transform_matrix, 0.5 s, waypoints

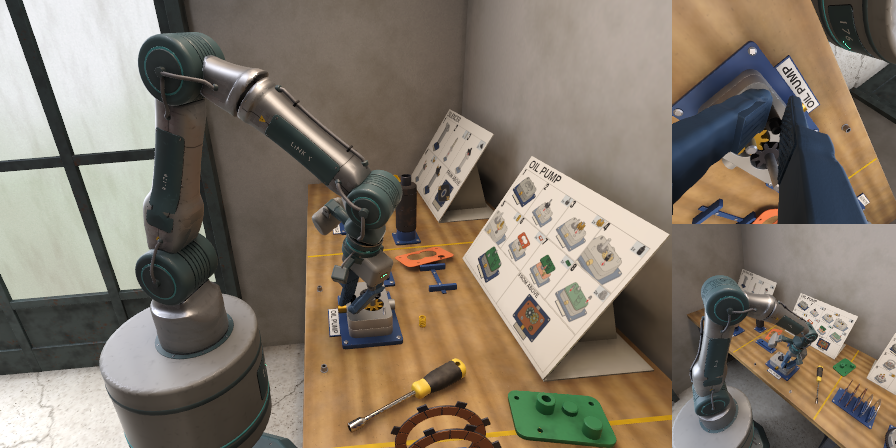R 364 -147 82, -16 29 -94, -47 82 33, 13. Base. Camera 236 -830 569, 15 90 -42, 98 -20 -7
matrix: -0.866 -0.473 -0.161 0.364 -0.500 0.818 0.286 -0.147 -0.004 0.328 -0.945 0.082; gripper: 0.013
base: 0.000 0.000 0.000

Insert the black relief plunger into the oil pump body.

matrix: -0.866 -0.473 -0.161 0.366 -0.500 0.818 0.285 -0.145 -0.003 0.328 -0.945 0.082; gripper: 0.008
